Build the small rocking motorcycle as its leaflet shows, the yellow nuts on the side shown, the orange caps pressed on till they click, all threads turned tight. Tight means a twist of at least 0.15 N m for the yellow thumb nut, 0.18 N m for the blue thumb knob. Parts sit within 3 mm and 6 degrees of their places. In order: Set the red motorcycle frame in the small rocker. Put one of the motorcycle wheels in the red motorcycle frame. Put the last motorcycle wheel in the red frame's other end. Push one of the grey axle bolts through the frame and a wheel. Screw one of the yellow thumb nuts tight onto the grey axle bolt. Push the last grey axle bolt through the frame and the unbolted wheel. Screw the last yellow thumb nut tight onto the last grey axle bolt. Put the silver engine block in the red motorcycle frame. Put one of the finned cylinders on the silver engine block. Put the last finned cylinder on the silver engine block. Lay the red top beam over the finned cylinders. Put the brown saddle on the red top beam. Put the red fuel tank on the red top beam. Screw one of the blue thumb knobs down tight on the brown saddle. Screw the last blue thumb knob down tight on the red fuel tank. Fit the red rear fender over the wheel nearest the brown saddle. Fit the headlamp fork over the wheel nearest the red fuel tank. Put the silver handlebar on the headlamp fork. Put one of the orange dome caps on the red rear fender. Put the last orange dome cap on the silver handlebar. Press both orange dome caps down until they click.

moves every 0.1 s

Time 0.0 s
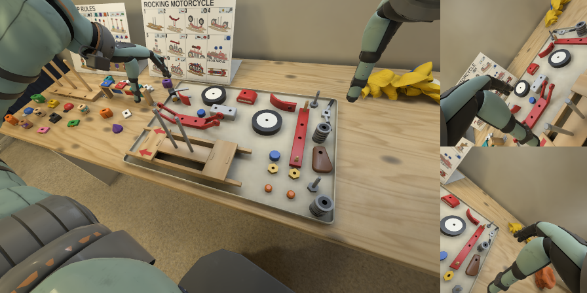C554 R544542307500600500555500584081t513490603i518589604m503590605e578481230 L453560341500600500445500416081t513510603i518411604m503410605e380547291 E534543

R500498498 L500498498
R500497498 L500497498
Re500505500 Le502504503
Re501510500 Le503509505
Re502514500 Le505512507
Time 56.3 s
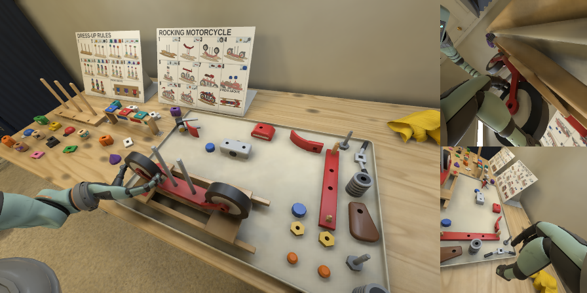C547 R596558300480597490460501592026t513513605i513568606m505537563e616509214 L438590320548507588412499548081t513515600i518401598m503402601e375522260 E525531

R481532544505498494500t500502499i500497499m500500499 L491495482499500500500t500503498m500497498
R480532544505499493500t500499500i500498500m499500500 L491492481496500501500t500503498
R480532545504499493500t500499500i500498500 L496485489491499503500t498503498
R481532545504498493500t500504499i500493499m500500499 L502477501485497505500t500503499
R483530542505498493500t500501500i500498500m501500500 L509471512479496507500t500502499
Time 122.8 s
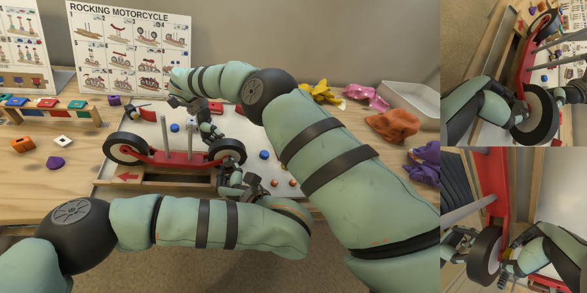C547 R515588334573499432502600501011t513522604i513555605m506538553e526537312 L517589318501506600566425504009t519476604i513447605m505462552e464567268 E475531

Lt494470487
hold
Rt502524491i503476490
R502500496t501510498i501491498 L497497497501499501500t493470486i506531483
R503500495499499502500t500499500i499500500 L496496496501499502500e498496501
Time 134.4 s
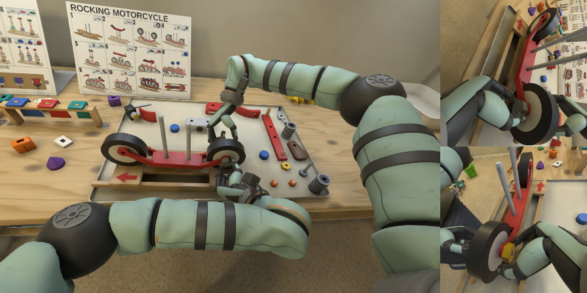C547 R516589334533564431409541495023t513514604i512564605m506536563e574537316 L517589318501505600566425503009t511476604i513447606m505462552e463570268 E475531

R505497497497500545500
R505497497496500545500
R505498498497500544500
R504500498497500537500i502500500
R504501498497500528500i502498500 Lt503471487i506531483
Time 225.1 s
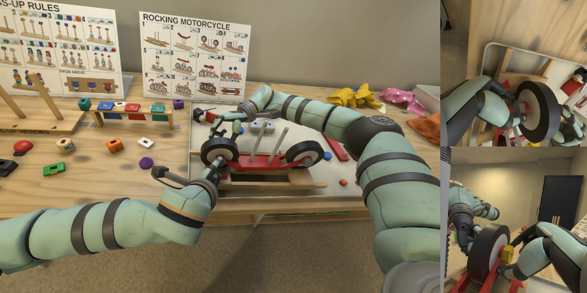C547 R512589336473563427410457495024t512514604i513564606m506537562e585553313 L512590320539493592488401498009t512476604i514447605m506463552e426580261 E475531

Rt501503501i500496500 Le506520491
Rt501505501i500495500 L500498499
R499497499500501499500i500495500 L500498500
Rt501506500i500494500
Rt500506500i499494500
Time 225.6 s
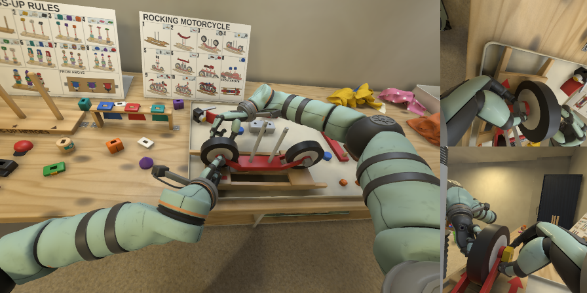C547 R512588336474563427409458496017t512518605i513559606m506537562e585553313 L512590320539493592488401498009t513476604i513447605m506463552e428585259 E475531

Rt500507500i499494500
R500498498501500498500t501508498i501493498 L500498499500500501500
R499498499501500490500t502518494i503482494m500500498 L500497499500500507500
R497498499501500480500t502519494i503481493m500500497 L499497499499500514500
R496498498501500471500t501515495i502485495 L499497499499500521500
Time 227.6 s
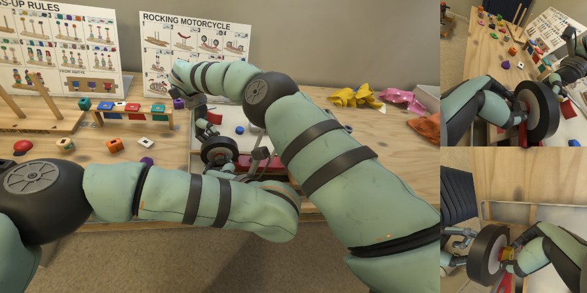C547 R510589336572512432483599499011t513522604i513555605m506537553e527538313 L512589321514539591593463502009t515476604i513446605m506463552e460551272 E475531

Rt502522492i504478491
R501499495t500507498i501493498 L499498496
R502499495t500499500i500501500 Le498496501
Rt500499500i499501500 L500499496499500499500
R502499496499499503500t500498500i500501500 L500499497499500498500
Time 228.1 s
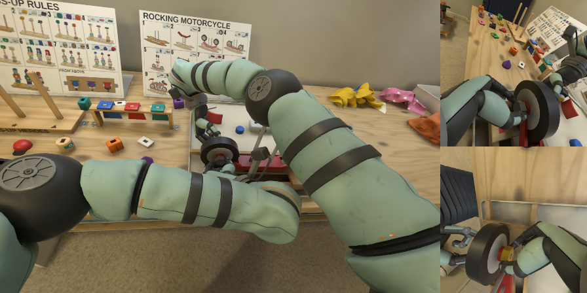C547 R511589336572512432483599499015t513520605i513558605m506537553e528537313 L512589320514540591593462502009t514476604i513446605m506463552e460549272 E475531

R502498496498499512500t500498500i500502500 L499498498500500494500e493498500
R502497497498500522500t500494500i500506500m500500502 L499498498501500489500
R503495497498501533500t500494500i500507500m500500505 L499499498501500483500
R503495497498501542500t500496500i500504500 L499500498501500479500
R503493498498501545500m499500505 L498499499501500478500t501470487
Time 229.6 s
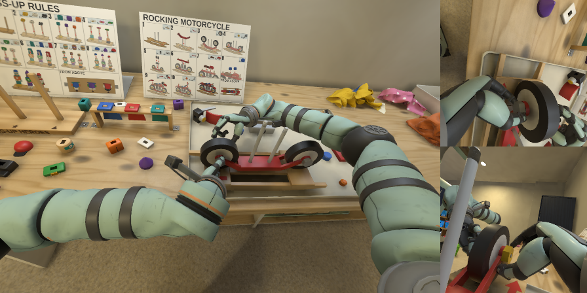C547 R513589336460555427422438496024t513514604i513564605m505537562e586559312 L512590320539505592514401499009t511476604i513446605m506463552e430569267 E475531

L500498499500500498500
hold
hold
hold
Lt505470486e500505499
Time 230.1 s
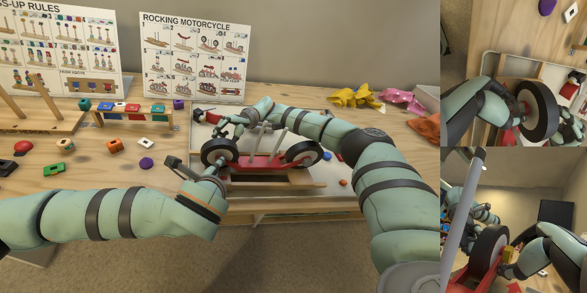C547 R513589335458554427423436496024t512514604i513564605m505537562e586560312 L512590320539505592513401499009t511476604i513446605m506463552e430570267 E475531

Le501514496
Le503522493
R499498499t501504500i500496500 L499498499501500500500e504521493
R498498499t501505500i500495500 L499499500e502511496
R498497499499500499500i500494500 L500499500502500501500e501503499
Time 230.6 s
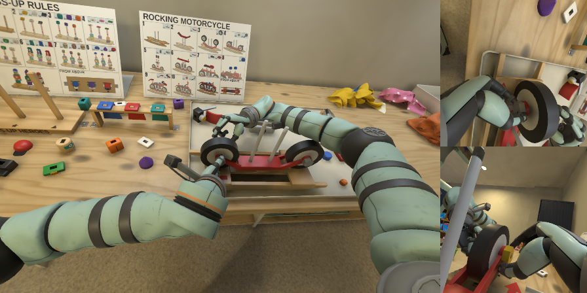C547 R512588336458554427423436497019t512517604i513561606m505537562e586560312 L512589320539504592514401499009t512476604i513446605m506463552e432577264 E475531

Rt500504500i500494500 Le501500500
R499498499500500500500t500504500i500494500
Rt500504500i500499500
Rt500502500i500496499 L499498499500500503500
Rt501514496i502484495m500500499 L499497499499500512500
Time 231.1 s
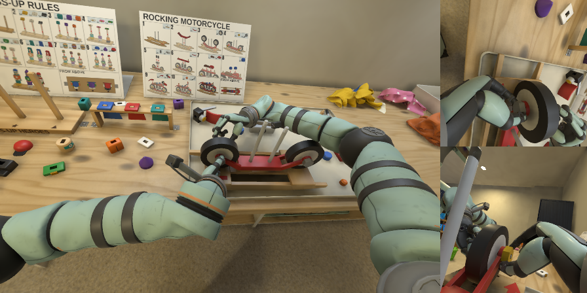C547 R512588336459554426423436497015t512520605i513557606m505537562e585560312 L512589320539506592519402498009t513476604i513446605m506463552e432577264 E475531

Rt503525491i504473489m500500497 L500497499499500523500
R500498498500500499500t504531487i505469485 L501496499499500534500
Ri505470486m500500497 L501496499498499541500
Ri504469486m500500497 L502496499498499544500
Ri505469485 L502496499498500541500e540463508
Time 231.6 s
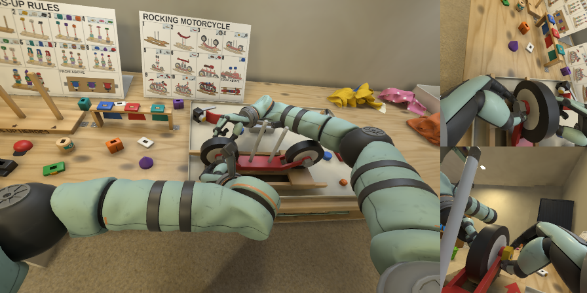C547 R512588336459554426423437497011t512522604i513556605m505537558e585560312 L512589320528530591573431500009t513476604i513447605m506463552e448564271 E475531

R499498498501500499500m500500497 L501496499498499534500e534458506
L500497499499499524500e526475502
L500497499500499512500
Rm500500498
L499498498500500500500
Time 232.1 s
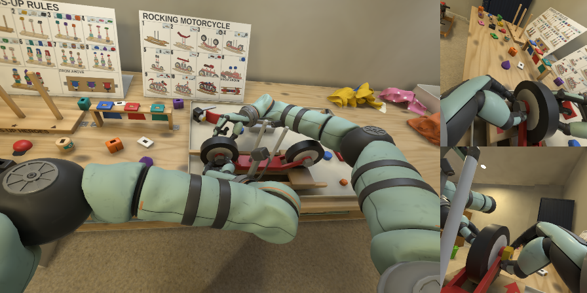C547 R512588336459554427422437497012t512522604i512555605m505537554e585559312 L512589320514539591593463502009t514476604i513446605m506463552e459551272 E475531

hold
R500498498500500498500
R500498498500500492500m500501499
R499497497501500485500
R498497497502500479500
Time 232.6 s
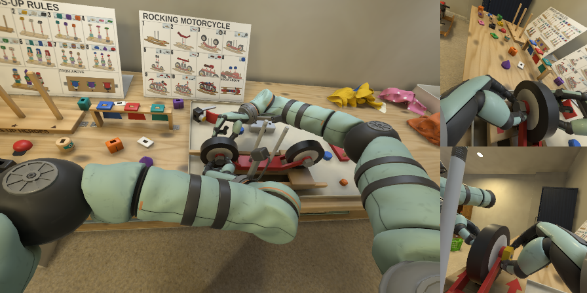C547 R512588335469561427413451496012t512522604i512556605m505538553e586556313 L512589320514539591593462502009t514476604i513446605m506463552e459551272 E475531

R497497498502500474500
R497497498502499472500
R497497498502500473500 L499498499
R497498498502500473500
R497498497501500472500
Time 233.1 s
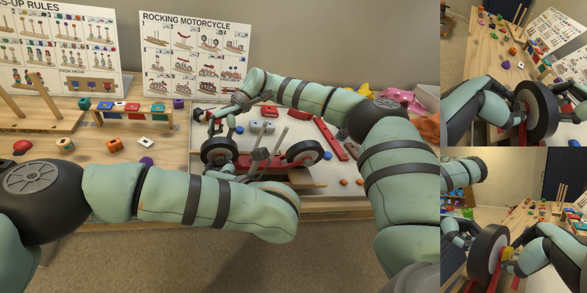C547 R512588336503570428400500495012t511522604i512556605m505538553e581545315 L512589320514539591593462502009t514476604i513446605m506463552e459551272 E475531

R497499497501500472500
R497499498502499475500 Lt501470486
R498499498502499481500
R500499498501500487500
R500498498500500503500t507531487i505470486
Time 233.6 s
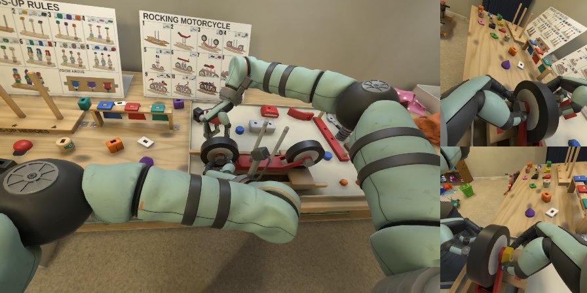C547 R511588335525566429405532496013t509521604i513555605m505538553e572538317 L512589320514539591593462502009t513476604i513446605m506463552e460551272 E475531

hold
hold
R500498498
hold
hold
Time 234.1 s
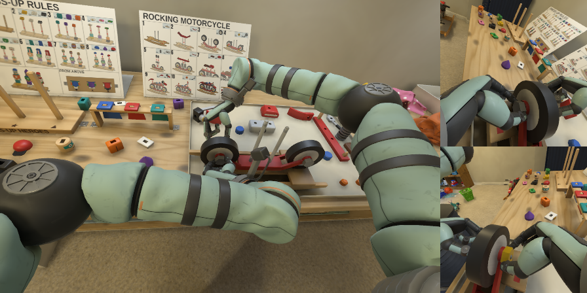C547 R511588336521567429404526496013t511521604i514555605m505538553e573539317 L512589320514539591593462502009t513476604i513446605m506463552e459551272 E475531

Rt507531487i504471486
Rt505523493i502479492
Rt501507499i500493499
Rt500499500i501500500
Rt500499500i501501500
Rt500499500i501501500
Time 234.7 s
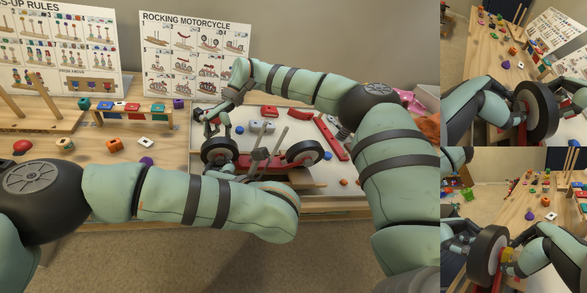C547 R511588336522567429404526496016t511519604i514557605m505538553e573539317 L512589320514539591593462502009t513476604i513446605m506463552e459551272 E475531

Rt500498500i500502500
Rt501494500i500506500m500499502
Ri499508500m500499505
Rt502497500i499506500
Ri499502500m500500505
Rm500500505
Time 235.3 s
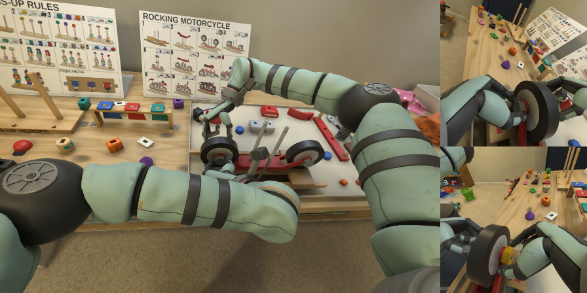C547 R511588335522567429404527495024t512514604i513565606m505537558e573539317 L512589320514539591593462502009t513476604i513446605m506463552e459551272 E475531

hold
Rt500501500m500500503
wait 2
Rt500499500i499501500 Lt500478492i504521492
L500498498t500493498i501506498
Lt500501500i499500500e501496500
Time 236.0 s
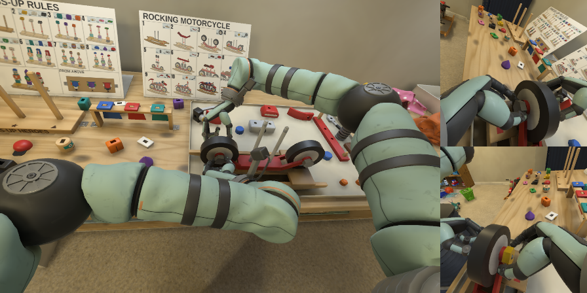C547 R511588335522567429404527495024t512514604i513565606m505537562e573539317 L512589320514539591593462502009t514476604i515446605m506463552e459551272 E475531

Lt499502500i499499500
Lt499502500i499499500
Lt500502500i500499500
Lt499507500i499494500m500500502
Li499492500m500501505
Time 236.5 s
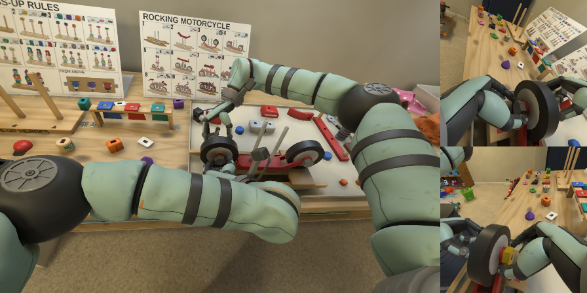C547 R511588336522567429404527495025t512514604i512565606m505537562e573539317 L512589320514539591593462502017t513481604i513440605m506463553e460550272 E475531

Li500494500
Li500498500m500500505
Lm500500505
Lm500500505
hold
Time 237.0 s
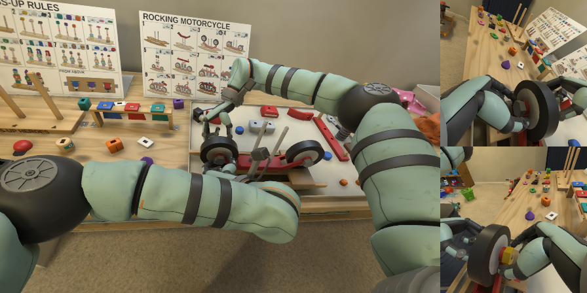C547 R511588336522567429404527495025t512514604i512565606m505537562e573539317 L512589320514539591593463502022t513485604i512437605m506464561e460550272 E475531

R500498499 L499498497
R499498501 L499498494
R499499507 L499496489e498501500
R499498514 L498494482e497498501
R498495519 L495492476e495493501
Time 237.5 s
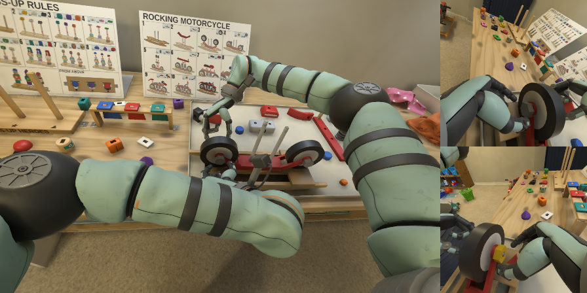C547 R511588341522567429404527495025t512514604i512565606m505537562e569540318 L511587314514539591593462501023t513485604i512437605m506464562e459548272 E475531

R497490521 L490489473e492484501
R498476516 L478484473e486464500
R499463509 L466480475e480448497
R499455503 L456476478e473443491
R499454499 L450474479e461453488
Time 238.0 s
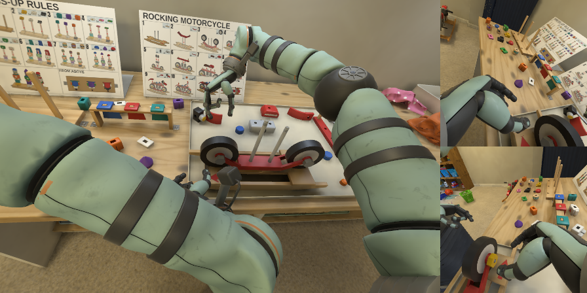C547 R510571348522567429404526495025t512514604i512565606m505537562e559535318 L494578302515538591593462500023t513485604i512437605m506464562e450525271 E475531

R499464497 L448474480e454467486
R499478497 L449474481e450474482
R500490497 L455472484e453480480
R501496497 L464472486
R501498497 L478477491
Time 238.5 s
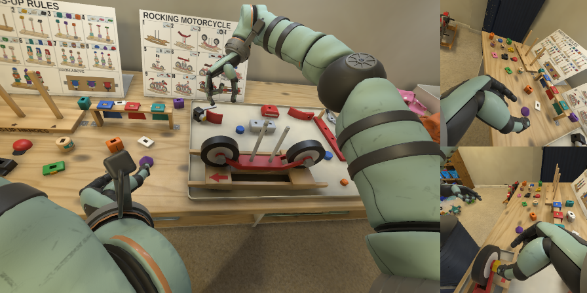C547 R511562348522567429404527495025t512514604i512565606m505537562e558529317 L471564293515539591593462501023t513485604i512437605m506464562e426510260 E475531

L490483495
L496491498
L499496499
hold
hold
hold
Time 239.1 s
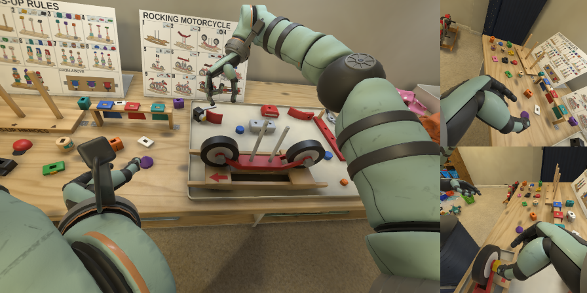C547 R510563348522567429404527495025t512514604i512565606m505537562e558529317 L470561292514539591593463502023t513485604i512437605m506464562e422507257 E475531

hold
R500499496
hold
hold
R500498497
B500496496
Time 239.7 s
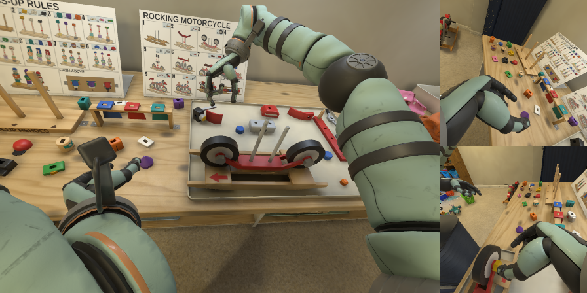C547 R511563348522567429404527495025t512514604i512565606m505537562e558529318 L470561292514539591593462502023t513485604i512437605m506464562e423507257 E475531

B501485485
B503470471
B504458458
L508499503 B503449449
B503443444
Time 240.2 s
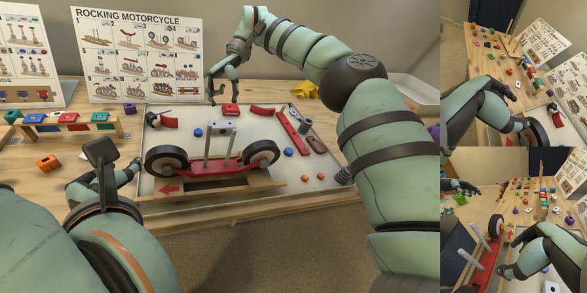C547 R511563348522567429404527495025t512514604i512565606m505537562e554529316 L470561292514539591593463502023t513485604i512437605m506464562e419507253 E475531

B504443444
B503448447
B503456455
B503467467
B501481481
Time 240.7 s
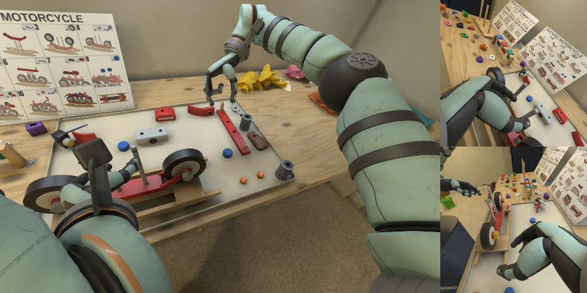C547 R510563347522567429404526495025t512514604i512565606m505537562e555529316 L469561292514539591593463502023t513485604i512437605m506464562e419507255 E475531

hold
hold
hold
hold
hold
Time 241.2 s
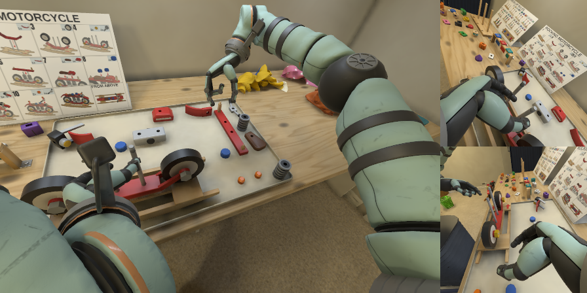C547 R511563348522567429404527495025t512514604i512565606m505537562e559529318 L470561292514539591593462502023t513485604i512437605m506464562e423507258 E475531

hold
hold
hold
hold
hold
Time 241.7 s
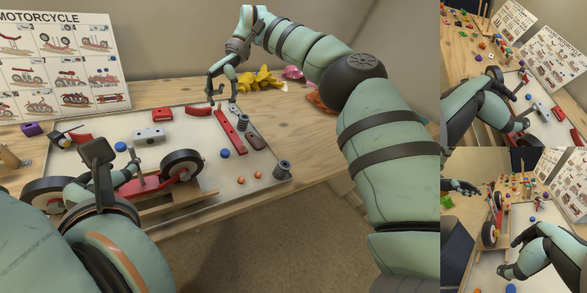C547 R511562348522567429404527495025t512514604i512565606m505537562e559529318 L470561292514539591593462502023t513485604i512437605m506464562e423507257 E475531

E507500
E529500
E558500
E581500
E584500
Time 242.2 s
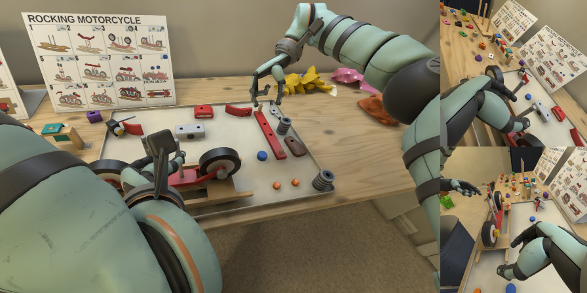C548 R539562342505567426405527518025t512514604i512565606m505537562e579529301 L486560298535539585590463479023t513485604i512437605m506464562e432506275 E490531

E566500
hold
hold
hold
hold
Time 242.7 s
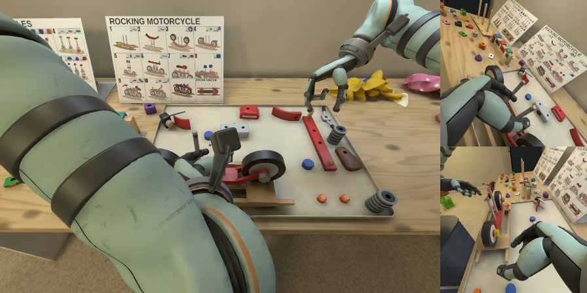C549 R559562334492567426410527534025t512514604i512565606m505537562e590529287 L499560299549539578586463464023t513485604i512437605m506464562e442506286 E500531

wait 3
Ri500501500m500500501
Rt500494501i501507501m500500509
Rt500486501i501515501m499512529
Rt500480499i504520499m498537540
Rt501481498i505517498m499549533
Rm500537516
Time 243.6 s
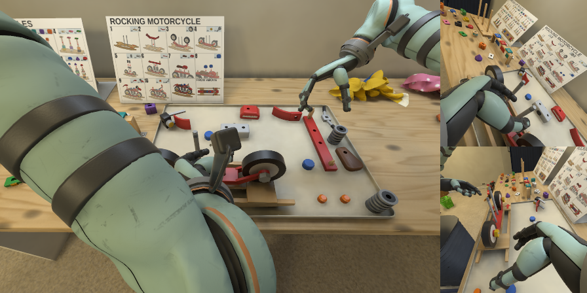C549 R559562334492567426410527534075t513493604i517587605m504574606e590529287 L499560299549539578586463464023t513485604i512437605m506464562e442506286 E500531

Rm500521502
Rm500510499
hold
hold
hold
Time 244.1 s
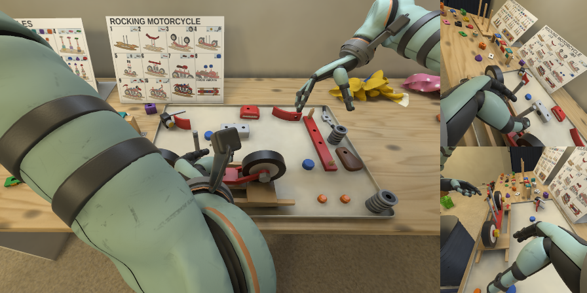C549 R559562334492567426410527534081t513489603i518588605m504589605e590529287 L499560299549539578586463464023t513485604i512437605m506464562e442506286 E500531

R500501498502497500500t500509502i500494501m500495500 L494499499499497498500
R502503498505493499500i500489501m500489500 L487499500498493495500
R505507498509488498500t499508501i500491500m500489500 L477499503497488491500
R508512498513483497500t499504500m500496500 L467500504495483488500
R510515499515480497500t500503500i500501499m500497500 L462501505494479486500
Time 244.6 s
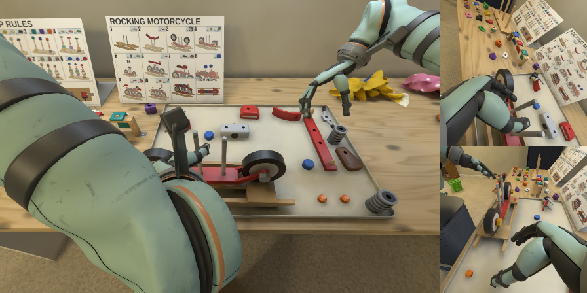C549 R563567335509578438405525518066t513499605i518577606m504579605e589528287 L487561301538537585584448486023t513485604i512437605m506464562e433505285 E500531

R511515499516478497500t500503500i500501500 L462500506494477485500
R512514500516477497500t500504501i500497501m500497500 L464499506495476485500
R513513501515476496500t500500499i500499500m500499500 L466498506496476485500e466506492
R513511503514475495500t500502500i500499500m500499500 L468497506497475485500e469506491
R513509505512475495500t500509500i500495500m500497500 L469497506497475485500e472505489
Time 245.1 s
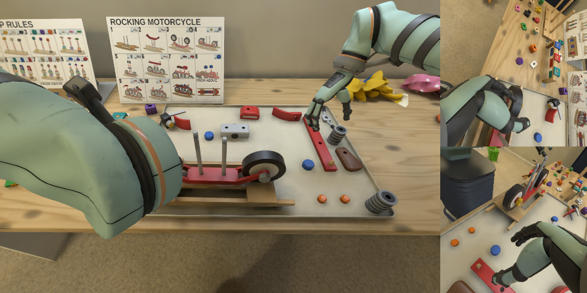C549 R571576338536589473407532482062t513502605i518576606m504577605e592526285 L467561306507538592561425526023t513485604i512437605m506464562e415506280 E500531

R514508505511475494500t500501500i500501500m499500500 L470497505498475486500e473504488
R514507505511474494500t500498500m500501500 L471497503498475486500
R513506506510474494500 L472497501498475486500
R511504507509474494500 L473497500499475487500
R509503508507473495500 L474497499499475487500
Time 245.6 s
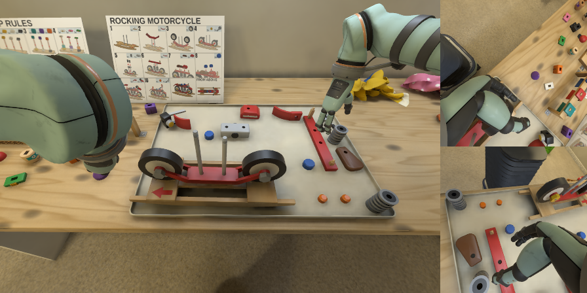C549 R578580343549587508427546450062t513502605i518577606m504577605e593524284 L452560307478543588525416548023t513485604i512437605m506464562e401507271 E500531

R508502509506473495500 L474497498498475486500
R506501509505473495500 L476498497498475486500
R506500509505473494500 L478498496499475487500
R505500510505473494500 L479498496499474487500
R503500510504473495500 L480498495498475487500
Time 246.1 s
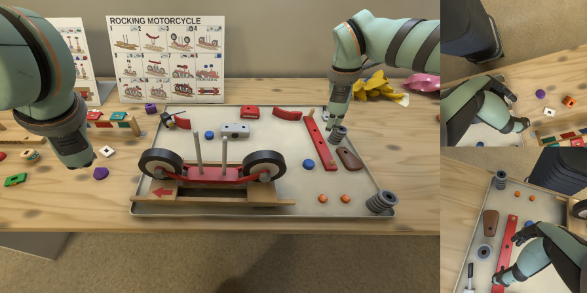C549 R582581351542579544470558425063t513502605i518577606m504577605e593522283 L437560305450557566473418550023t513485604i512437605m506464562e390509261 E500531

R500499509502472495500 L482498495498475487500
R498498509502472495500 L484497495498475487500
R496498510502472495500 L486497495498475487500
R495498510501473495500 L488497496498475487500
R494498510501473495500 L490496496498475486500
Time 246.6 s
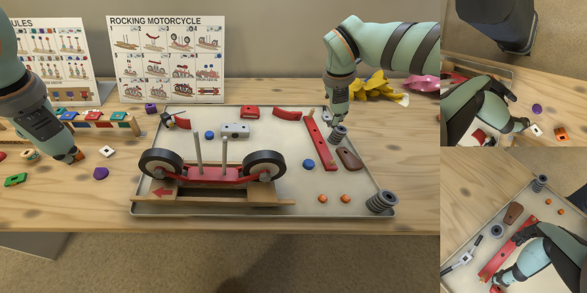C549 R580581357520575564518561423063t513502605i518577606m504577605e593520283 L428560302442573536433432530023t513485604i512437605m506464562e382512252 E500531

R493499509501472495500 L491495496497475486500
R492498508500472495500 L493494497497475486500
R489498507500472495500 L495493498497476486500
R487498507500472495500 L496492500497476485500
R486499507500473495500 L497491501496476485500
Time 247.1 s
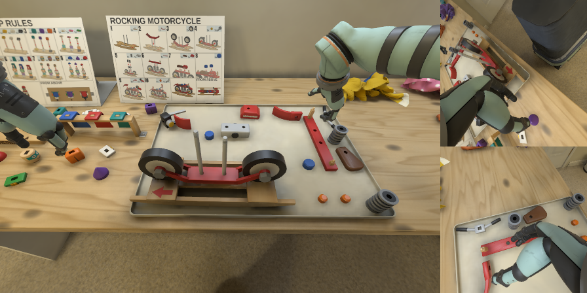C549 R573581363491574566562556445063t513502605i518577606m504577605e593520283 L425557301456590505410456495023t513485604i512437605m506464562e377515245 E500531

R485499507500472495500 L499489503496476485500
R485499506500472495500 L500487505496477484500
R484498504501472495500 L500485507495477483500
R482499503501472495500 L500483510495477483500
R480499503501473494500 L499481514495478483500
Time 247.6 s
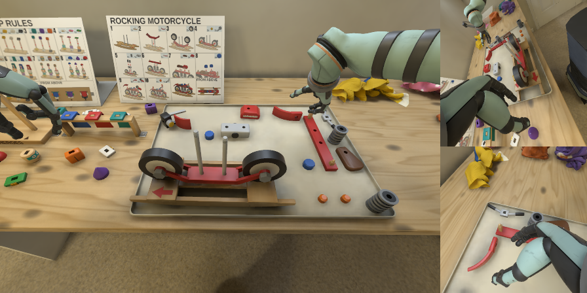C549 R562581366466577554587548487063t513502605i518577606m504577605e593520283 L426550305489598483412483457023t513485604i512437605m506464562e375517241 E500531

R480499502501473494500 L499479516495479483500
R482498501501476496500 L499481515496483486500
R485499500501480497500 L500485513496487489500e500506508
R486499500502480496500 L500487511497488490500e498515511
R483498500502477495500 L499489508498490492500e498515510
